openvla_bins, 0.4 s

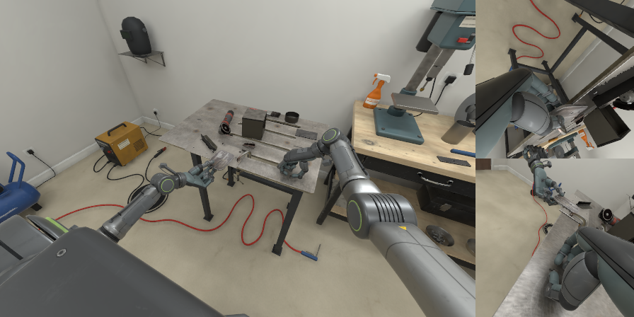R 234 81 824, -8 79 61, -92 -30 26, 6, tips 21 39 128, 21 74 129, 7 52 89, -12 48 79, -25 47 71. L -122 30 866, 73 -59 34, -15 -63 -76, 9, tips 18 -41 149, 28 -66 150, 7 -69 149, -12 -48 79, -25 -47 71. Head 26 42. Camera 1511, 0 -74 -67

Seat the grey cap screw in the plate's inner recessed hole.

128 129 129 128 128 128 14 128 128 128 128 128 128 128 128 128 128 128 128 128 128 128 128 128 128 128 128 128 0 128 127 127 128 126 127 128 130 127 128 128 128 128 128 128 128 128
